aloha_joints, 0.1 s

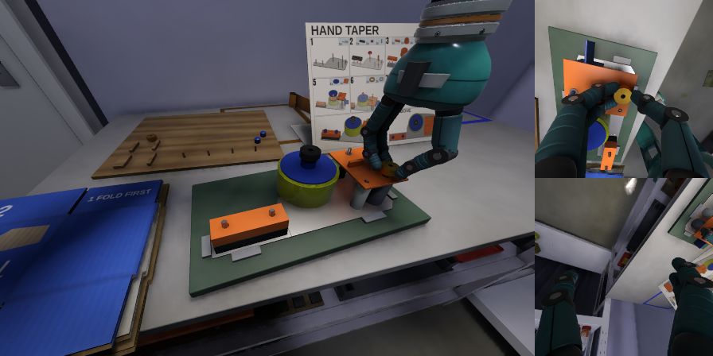R joints 96 86 -66 141 93 -91 8, 344 -251 275, 32 -12 -94, 35 94 0, 126, tips 0 -75 146, 12 74 147, -12 74 147. L joints 90 27 -79 80 -91 80 -55, 465 -24 99, -2 -6 -100, -59 -81 6, 14, tips 0 17 145, 12 -14 146, -12 -15 146. Torso joints 488. Base. Head 28 40. Camera 184 39 255, 68 36 -64, 47 -88 0
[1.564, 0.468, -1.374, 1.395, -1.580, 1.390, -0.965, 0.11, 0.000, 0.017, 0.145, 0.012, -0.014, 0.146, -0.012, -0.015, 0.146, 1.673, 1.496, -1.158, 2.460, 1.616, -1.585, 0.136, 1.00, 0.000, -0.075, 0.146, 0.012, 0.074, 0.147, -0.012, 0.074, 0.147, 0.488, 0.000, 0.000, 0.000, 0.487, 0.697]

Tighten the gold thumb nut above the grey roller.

[1.569, 0.453, -1.374, 1.363, -1.556, 1.421, -1.480, 0.00, 0.000, -0.001, 0.137, 0.012, -0.001, 0.140, -0.012, -0.002, 0.141, 1.674, 1.496, -1.158, 2.462, 1.616, -1.585, 0.138, 1.00, 0.000, -0.075, 0.146, 0.012, 0.074, 0.147, -0.012, 0.074, 0.147, 0.488, 0.000, 0.000, 0.000, 0.487, 0.696]
